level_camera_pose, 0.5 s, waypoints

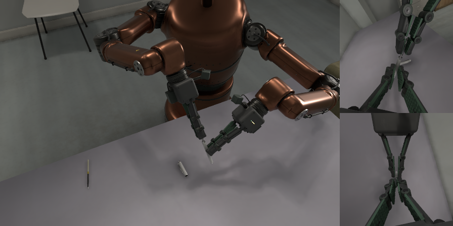R 91 673 479, 37 80 -47, 28 -58 -76, 8. L 134 724 450, -71 58 -40, -5 53 85, 10. Camera 1585, 0 77 64, 100 1 0
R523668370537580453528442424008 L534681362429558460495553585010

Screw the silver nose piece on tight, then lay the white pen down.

R523669369537580453575444465000 L533681362429558460495553585000
